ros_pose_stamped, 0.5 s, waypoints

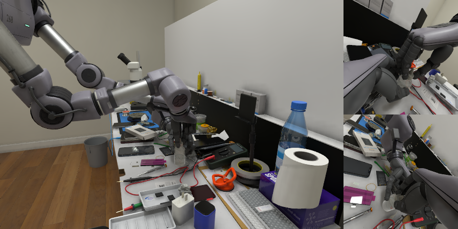R 537 -108 85, 0 0 -100, 57 82 0, 14, tips 15 29 124, 21 58 125, 5 58 125, -11 40 64, -27 38 58. L 541 -105 49, -36 -79 -50, -91 42 -1, 31, tips 17 -23 124, 23 -70 125, 5 -69 125, -12 -43 56, -28 -40 50. Base. Camera 319 -733 378, 28 92 -28, 96 -29 -1
right_pose: {position: {x: 0.5370, y: -0.1085, z: 0.0852}, orientation: {x: -0.299, y: -0.954, z: -0.001, w: 0.002}}
right_gripper: {position: 0.0141}
right_thumb: {thumb_x: 0.0146, thumb_y: 0.0285, thumb_z: 0.1239}
right_index: {index_x: 0.0214, index_y: 0.0575, index_z: 0.1255}
right_middle: {middle_x: 0.0050, middle_y: 0.0577, middle_z: 0.1250}
right_ring: {ring_x: -0.0113, ring_y: 0.0400, ring_z: 0.0642}
right_little: {little_x: -0.0271, little_y: 0.0377, little_z: 0.0579}
left_pose: {position: {x: 0.5408, y: -0.1047, z: 0.0493}, orientation: {x: 0.462, y: -0.731, z: 0.273, w: 0.421}}
left_gripper: {position: 0.0313}
left_thumb: {thumb_x: 0.0172, thumb_y: -0.0230, thumb_z: 0.1243}
left_index: {index_x: 0.0225, index_y: -0.0700, index_z: 0.1254}
left_middle: {middle_x: 0.0050, middle_y: -0.0686, middle_z: 0.1247}
left_ring: {ring_x: -0.0118, ring_y: -0.0427, ring_z: 0.0557}
left_little: {little_x: -0.0277, little_y: -0.0400, little_z: 0.0504}
base: {forward: 0.0000, left: 0.0000, turn_left: 0.000}

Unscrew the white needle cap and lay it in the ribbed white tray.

right_pose: {position: {x: 0.5359, y: -0.1093, z: 0.0854}, orientation: {x: -0.287, y: -0.958, z: -0.002, w: 0.002}}
right_gripper: {position: 0.0000}
right_thumb: {thumb_x: 0.0205, thumb_y: 0.0701, thumb_z: 0.1040}
right_index: {index_x: 0.0194, index_y: 0.0336, index_z: 0.1146}
right_middle: {middle_x: 0.0050, middle_y: 0.0378, middle_z: 0.1140}
right_ring: {ring_x: -0.0114, ring_y: 0.0400, ring_z: 0.0583}
right_little: {little_x: -0.0271, little_y: 0.0377, little_z: 0.0543}
left_pose: {position: {x: 0.5357, y: -0.1028, z: 0.0412}, orientation: {x: 0.466, y: -0.730, z: 0.267, w: 0.423}}
left_gripper: {position: 0.0163}
left_thumb: {thumb_x: 0.0208, thumb_y: -0.0698, thumb_z: 0.1021}
left_index: {index_x: 0.0205, index_y: -0.0430, index_z: 0.1154}
left_middle: {middle_x: 0.0050, middle_y: -0.0444, middle_z: 0.1138}
left_ring: {ring_x: -0.0117, ring_y: -0.0428, ring_z: 0.0556}
left_little: {little_x: -0.0273, little_y: -0.0392, little_z: 0.0510}
